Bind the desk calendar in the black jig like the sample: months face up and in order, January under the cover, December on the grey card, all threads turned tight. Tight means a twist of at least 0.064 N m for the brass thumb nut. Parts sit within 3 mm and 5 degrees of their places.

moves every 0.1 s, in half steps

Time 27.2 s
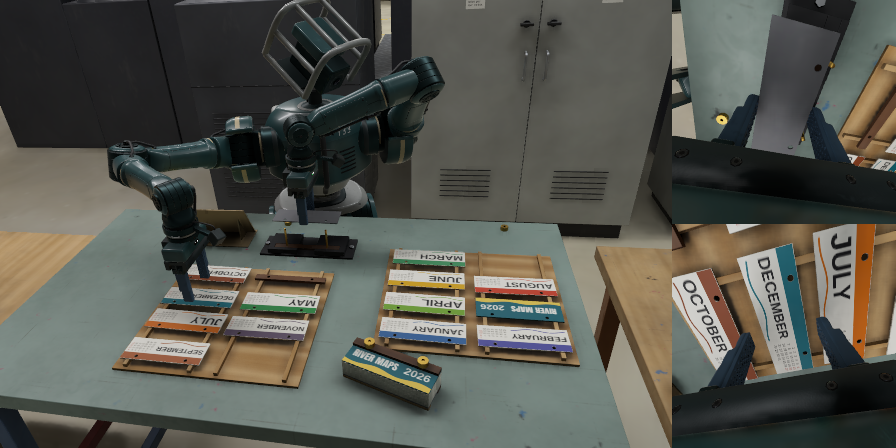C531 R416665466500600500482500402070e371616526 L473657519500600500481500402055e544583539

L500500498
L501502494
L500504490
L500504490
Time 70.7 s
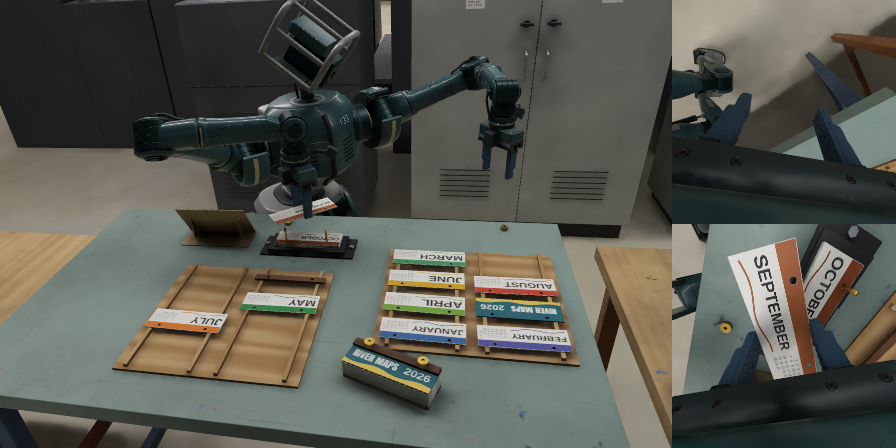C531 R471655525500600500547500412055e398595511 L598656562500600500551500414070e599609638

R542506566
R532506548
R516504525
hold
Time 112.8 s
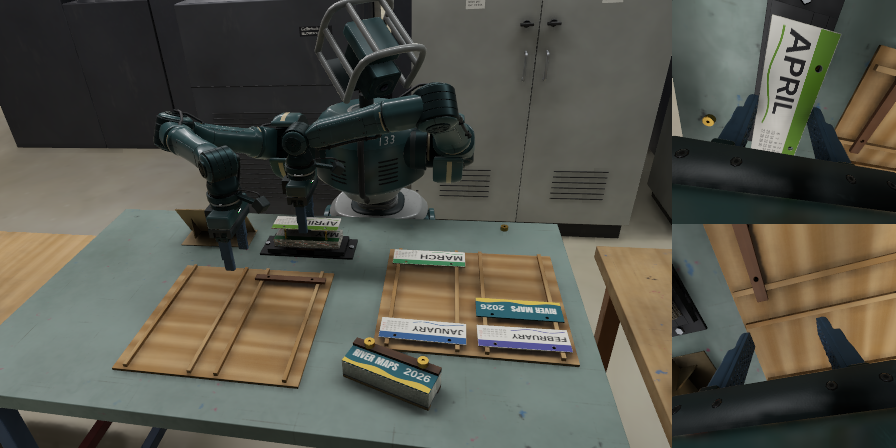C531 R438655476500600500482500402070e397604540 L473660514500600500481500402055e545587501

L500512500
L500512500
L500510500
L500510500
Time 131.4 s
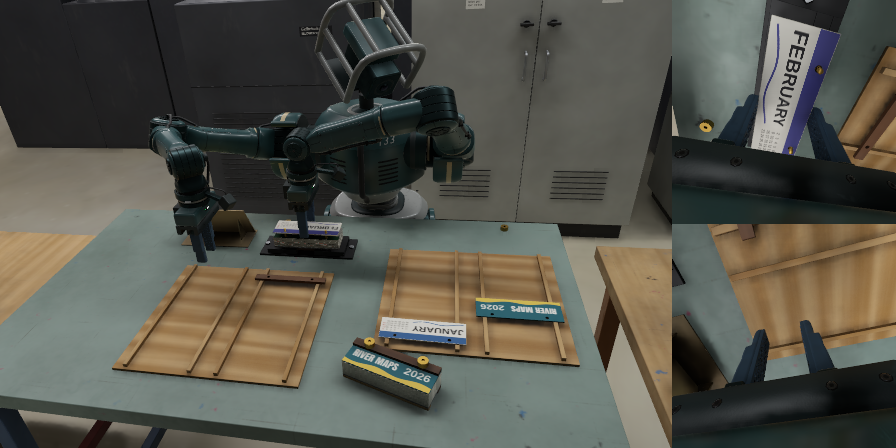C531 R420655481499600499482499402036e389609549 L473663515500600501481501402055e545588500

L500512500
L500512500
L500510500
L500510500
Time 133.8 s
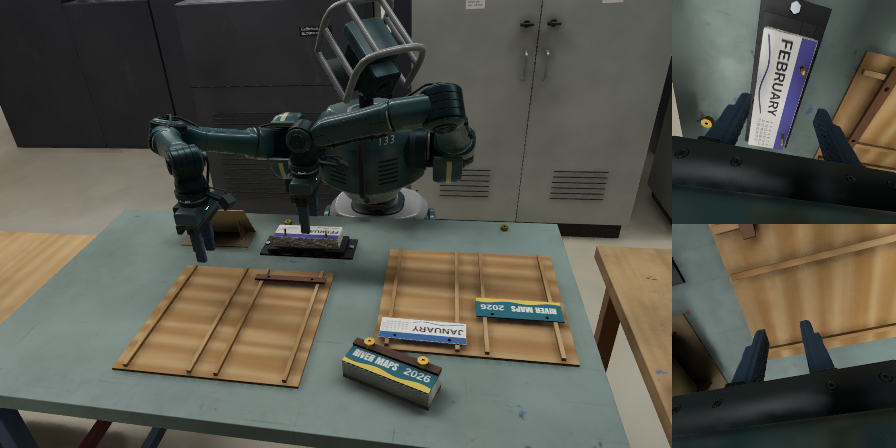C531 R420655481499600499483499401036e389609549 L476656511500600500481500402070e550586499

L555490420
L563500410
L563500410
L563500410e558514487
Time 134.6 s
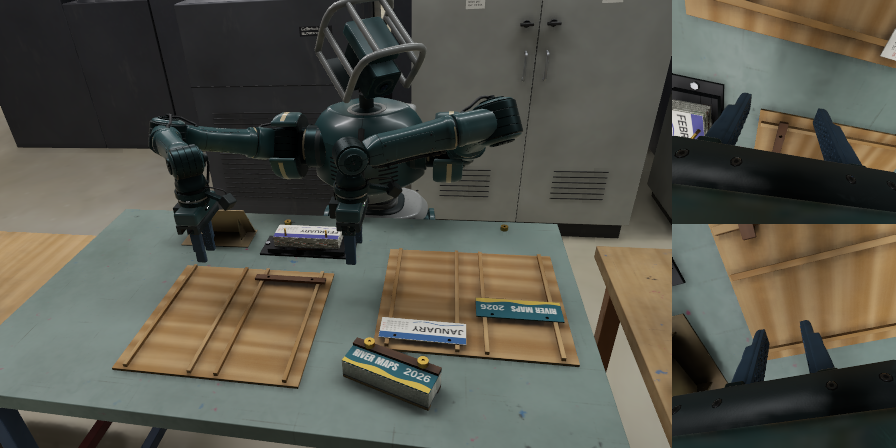C531 R420655481499600499483499401036e389609549 L502654473500600500481500402070e575594492

L562500412
L563500410
L561502410
L563504410
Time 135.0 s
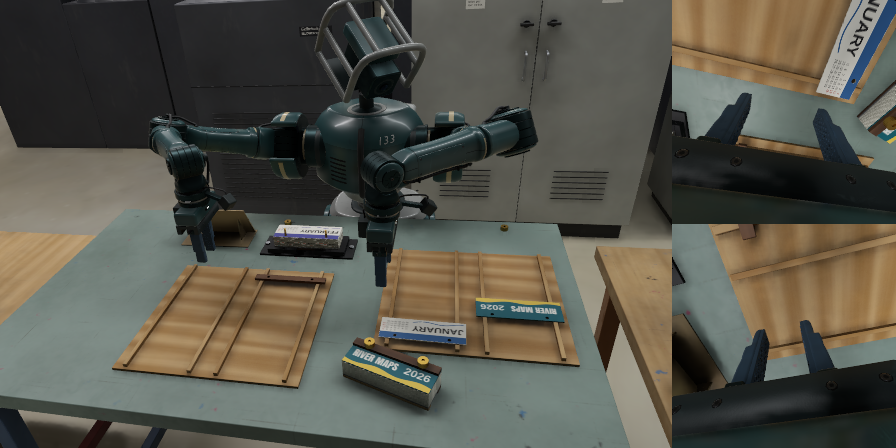C531 R420655481499600499483499401036e389609549 L516655453500600500481500402070e582599490

L560510412
L555526420e502522491
L549542429
L534544451498502498500
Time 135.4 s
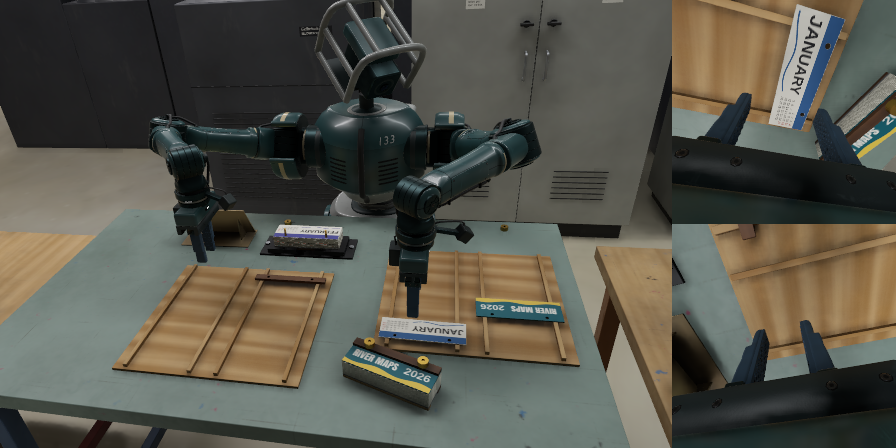C531 R420655481499600499483499401036e389609549 L528660436500600500481500402070e583605488

L518538473
L506522490
L502508498
hold
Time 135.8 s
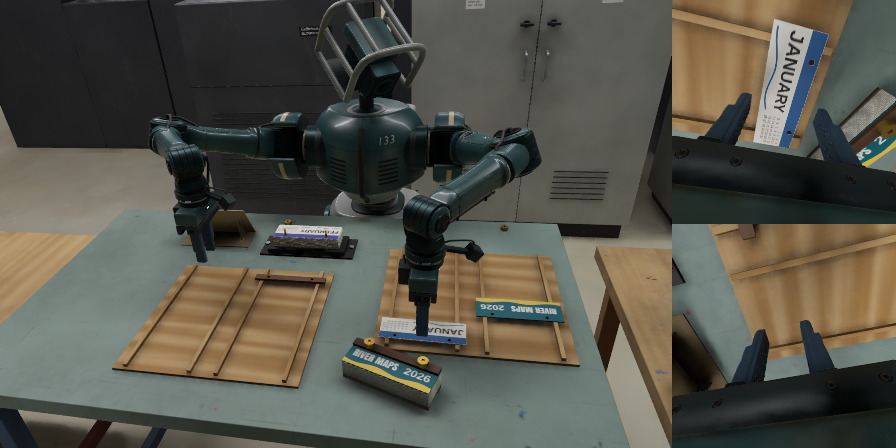C531 R420655481499600499483499401036e389609549 L530665432501600500480500402070e583608486

hold
R500500500500498500500 L498514500
L498530500
L500536502
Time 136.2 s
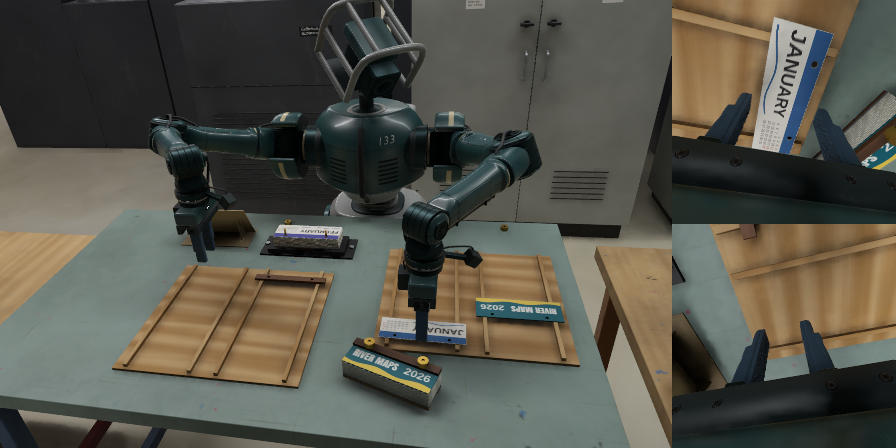C531 R420655481499600499484499401036e389609549 L530669432501600500480500402070e583609486

L500532500500502502500
L500518500
L500506500500500500500
L500500500
L500500500500500500479
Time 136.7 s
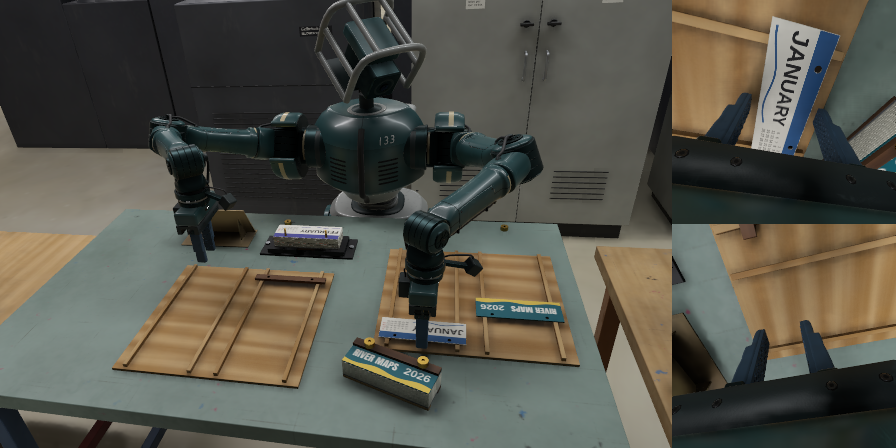C531 R420655481499600499484499401036e389609549 L530673432500600500479500402070e584611485

hold
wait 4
L500500500500500500493
L500500500500500500504
L500498500
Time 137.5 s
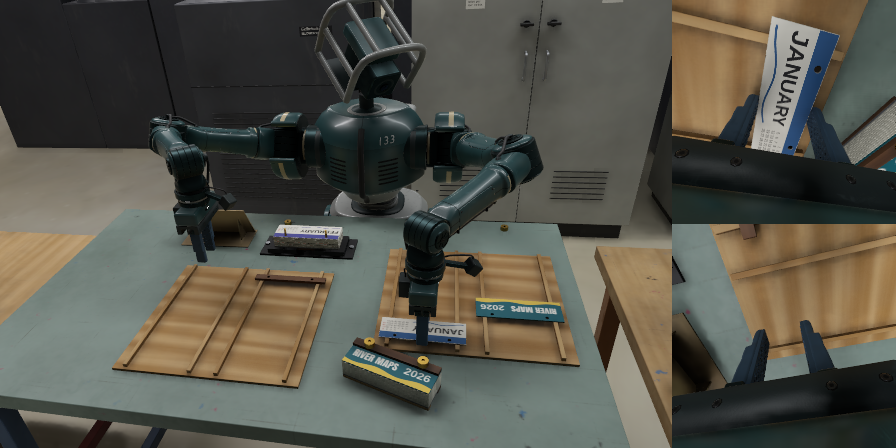C531 R420655481499600499484499401036e389609549 L530673432500600500479500402055e584611485

L498482502
L495460507
L486438522
L476426536
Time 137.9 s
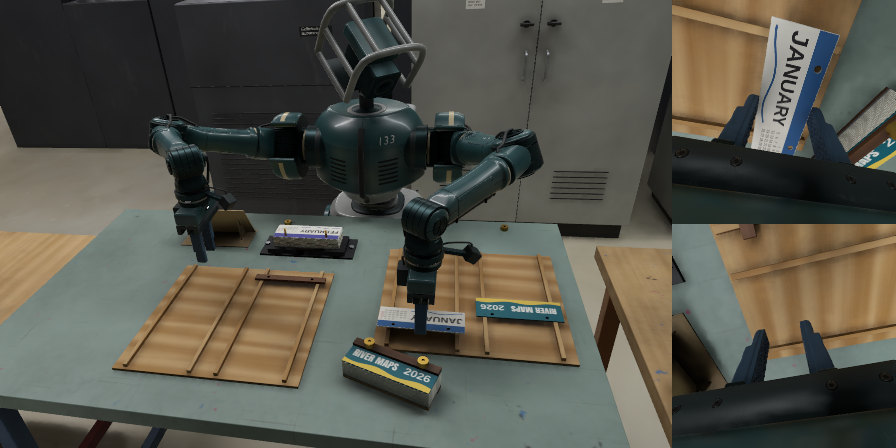C531 R420655481499600499484499401036e389609549 L529665434500600500479500402055e584607487

L460436558
L450456575e493460516
L444476587
L442492589
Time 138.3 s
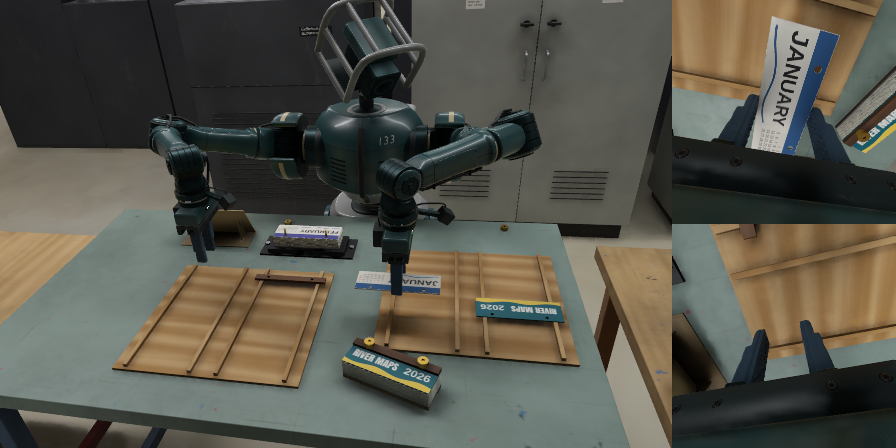C531 R420655481499600499484499401036e389609549 L519654449500600499479499402055e583599490

L439500592
L440500588
L441498590
L439498592e463474510
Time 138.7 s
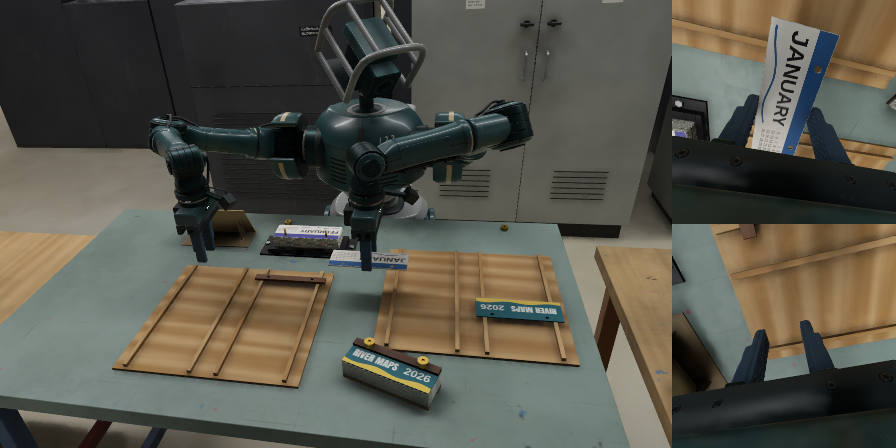C531 R420655481499600499484499401036e389609549 L506654469500600499479499402055e578595492

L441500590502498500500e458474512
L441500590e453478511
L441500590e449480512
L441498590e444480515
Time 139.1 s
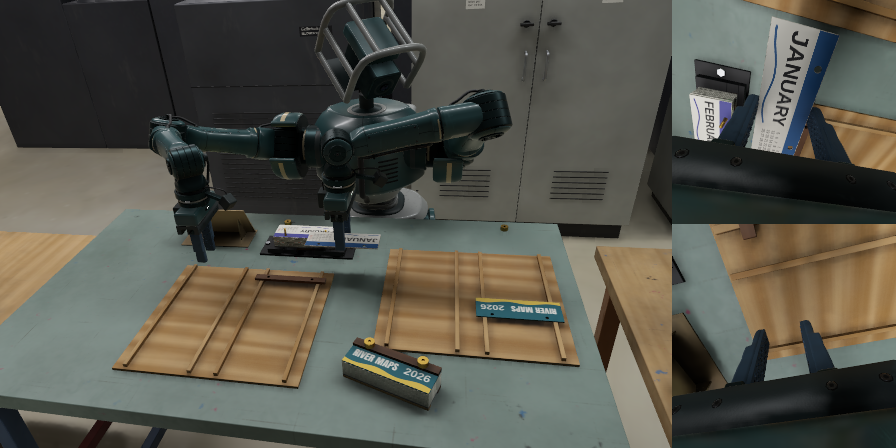C531 R420655481499600499484499401036e389609549 L493654489501600500480500402055e568589494

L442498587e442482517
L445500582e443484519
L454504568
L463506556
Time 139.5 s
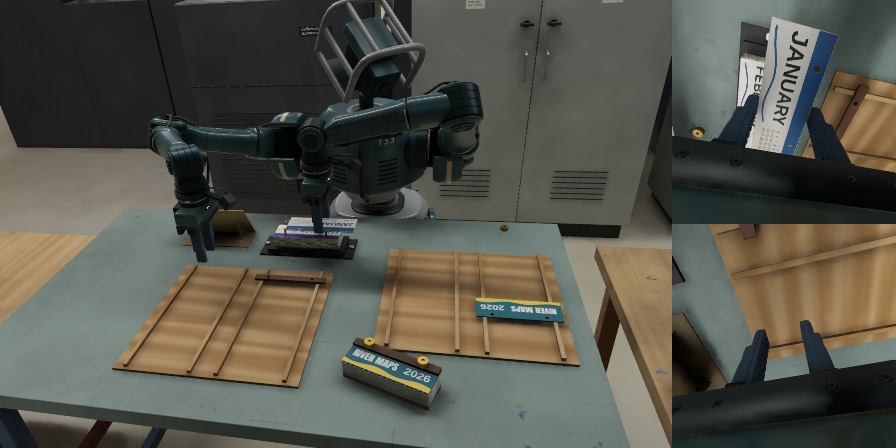C531 R420655481499600499484499401036e389609549 L482654506501600500480500402050e556586498

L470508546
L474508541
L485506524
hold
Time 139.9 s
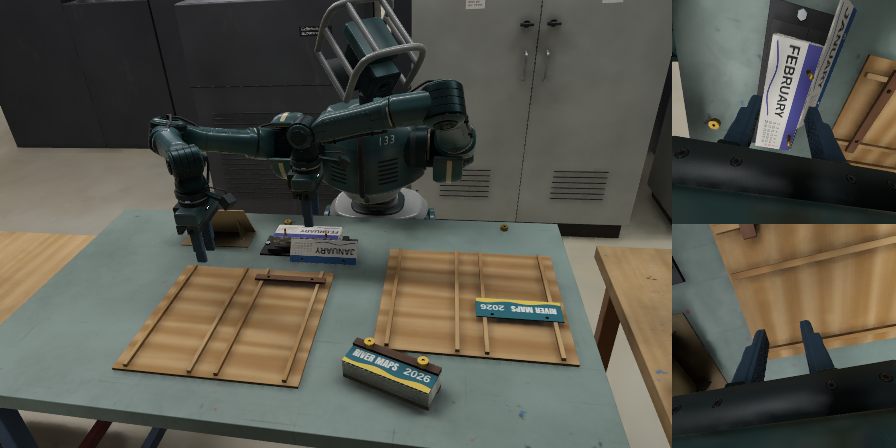C531 R420655481499600499484499401036e389609549 L476656515501600500480500402049e549585501

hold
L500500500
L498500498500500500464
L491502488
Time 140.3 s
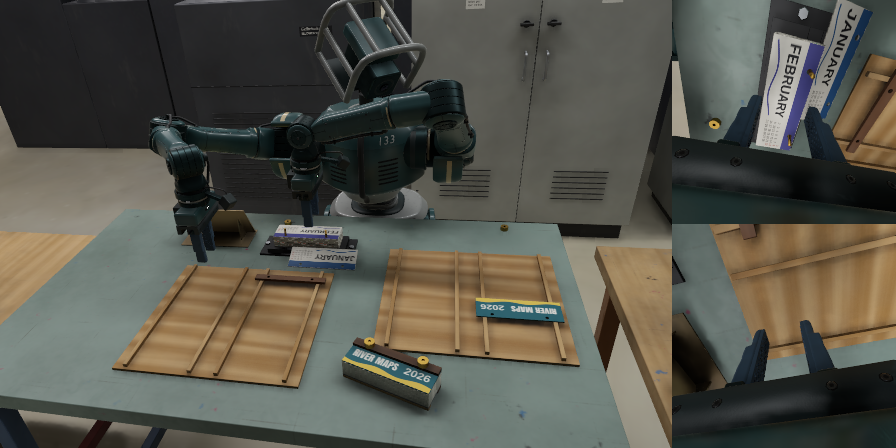C531 R420655481499600499484499401036e389609549 L476656515500600500480500402049e549585501

L484502475
L470504458
L458508444
L453518447
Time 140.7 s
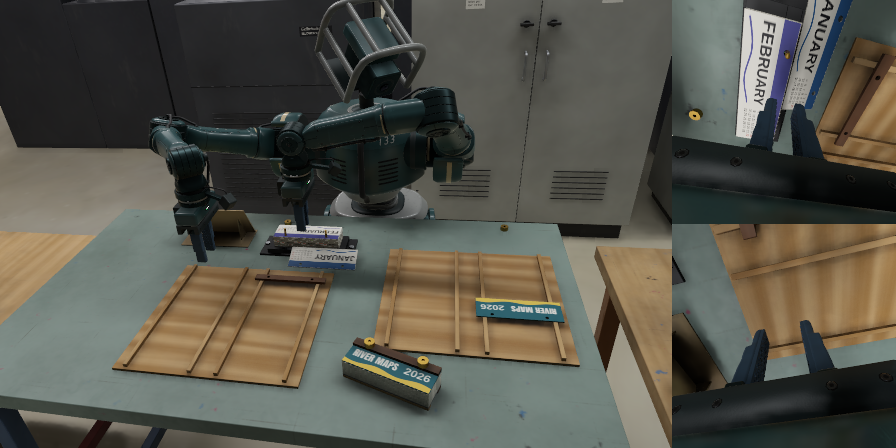C531 R420655481499600499484499401036e389609549 L470657506501600500480500402013e544589499

L452530460
L454540480
L458546495
L472546502
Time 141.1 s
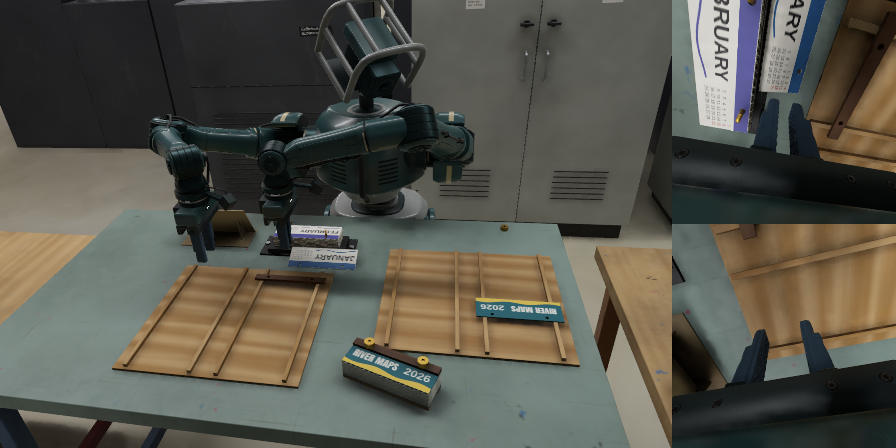C531 R420655481499600499484499401036e389609549 L460665501501600500480500402013e534597499

L484542502
L494538499
L498534500
L500520502
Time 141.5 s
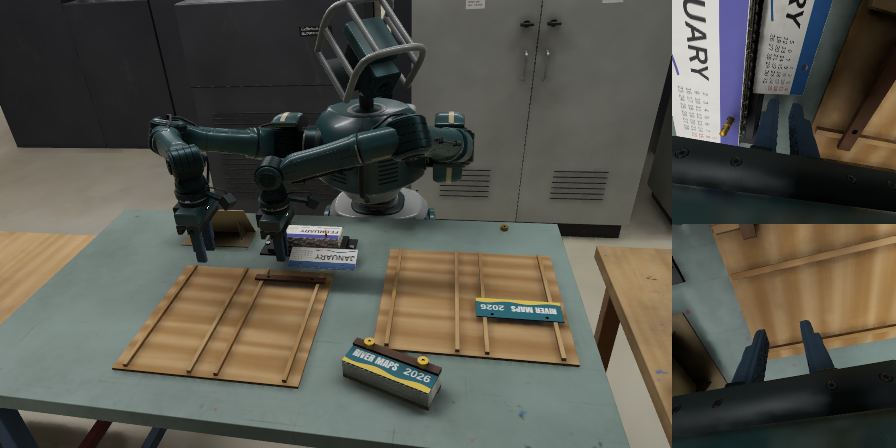C531 R420655481499600499484499401036e389609549 L458673501500600500480500402013e532601498

L500506500
hold
hold
L500500500
L500504500
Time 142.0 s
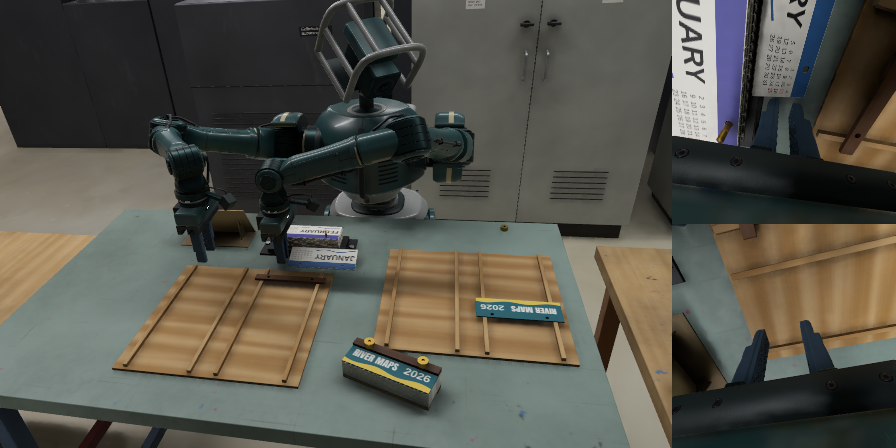C531 R420655481499600499484499401036e389609549 L458674501500600500480500402013e531601498

L500506500
L500508500
L500510500
L500510500
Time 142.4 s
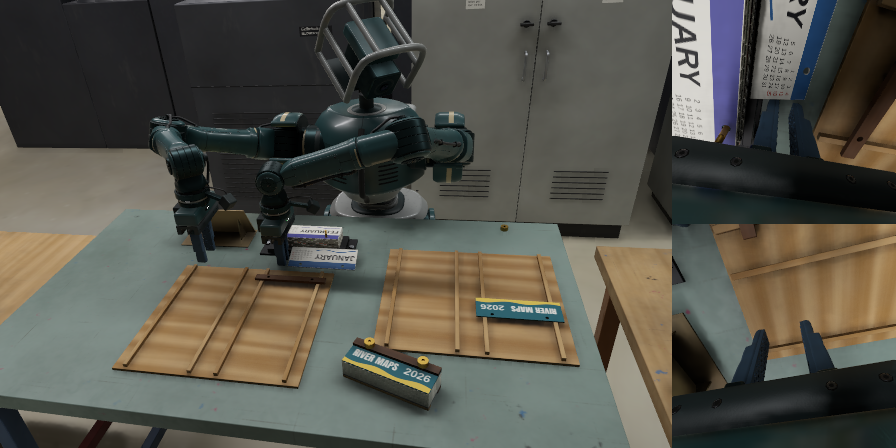C531 R420655481499600499484499401036e389609549 L458676501500600500480500402013e531602498

L500508500
L500500500
hold
hold
hold
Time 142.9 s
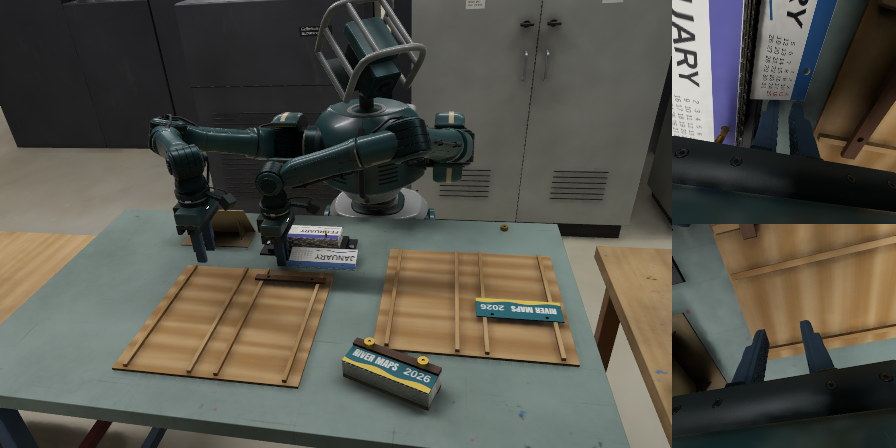C531 R420655481499600499484499401036e389609549 L458676501500600500480500402013e531602498

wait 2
L508498498
L515498494
L521498493
L521500493
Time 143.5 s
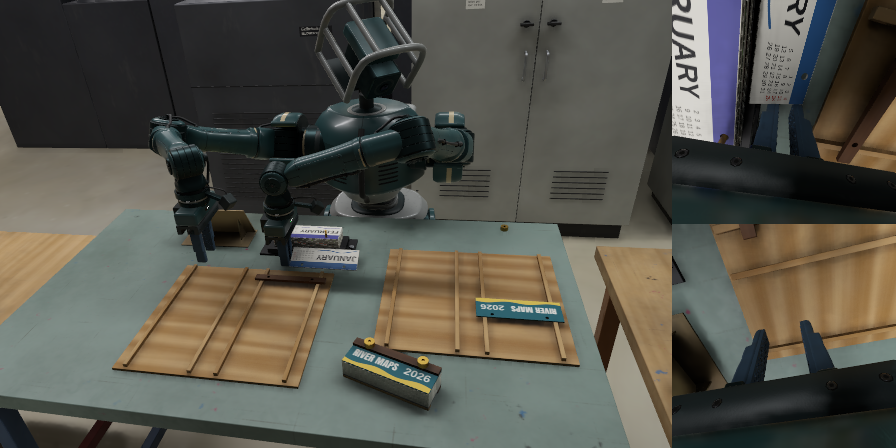C531 R420655481499600499484499401036e389609549 L461676500500600500480500402013e534601497

L523500493
L523500493
L523500493
L523500493
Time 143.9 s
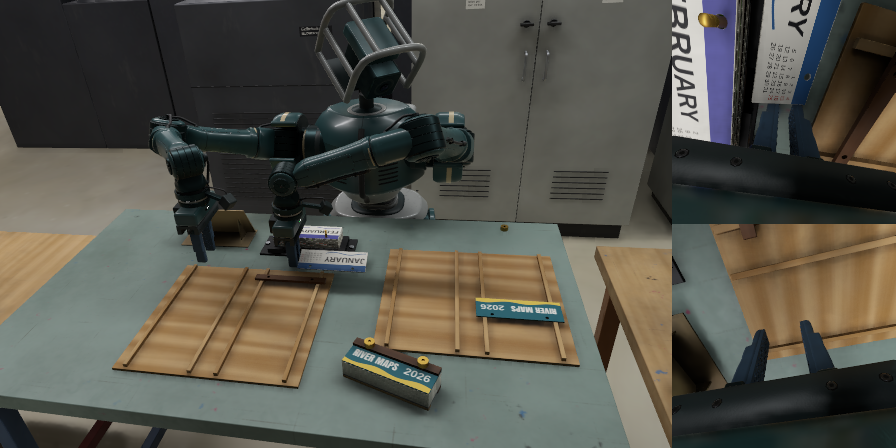C531 R420655481499600499484499401036e389609549 L466676499500600500480500402013e539600495

L523500493
L523500493
L522500491
L523500493
